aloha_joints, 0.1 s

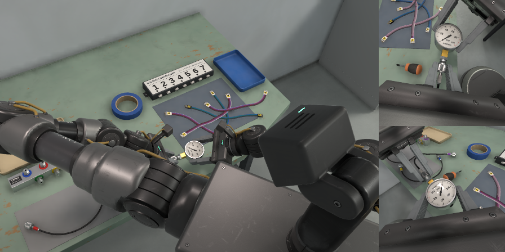R joints 73 -19 -117 57 -9 17 -115, 438 317 100, -17 82 -55, 94 30 14, 62. L joints 7 85 -50 131 -14 -25 -121, 381 371 101, 54 -33 -77, -65 -74 -14, 19. Torso joints 798. Camera -242 99 1124, 58 21 -78, 41 -91 6
[0.124, 1.483, -0.865, 2.288, -0.246, -0.441, -2.112, 0.17, 1.273, -0.324, -2.050, 1.002, -0.162, 0.303, -2.005, 0.56, 0.798]

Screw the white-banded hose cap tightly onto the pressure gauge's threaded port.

[0.011, 1.445, -0.910, 2.354, 0.061, -0.664, -2.476, 0.00, 1.271, -0.323, -2.051, 1.007, -0.160, 0.292, -2.006, 0.47, 0.798]
